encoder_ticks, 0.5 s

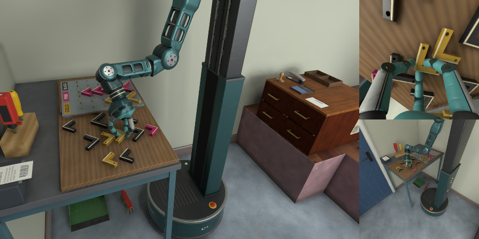R joints -14 15 77 39 -102 79, 417 152 896, 0 0 -100, 50 -87 0, 20, tips 0 -19 153, 16 9 153, -16 9 153. Torso joints 838. Base. Camera 559 945 1487, -37 -75 -55, -91 40 6
1893,2216,2929,2494,887,2947,20,0,-19,153,16,9,153,-16,9,153,838,0,0,2048

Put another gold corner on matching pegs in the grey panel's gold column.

1893,2214,2986,2502,841,2978,0,0,2,142,-9,-5,136,7,-4,137,838,0,0,2048
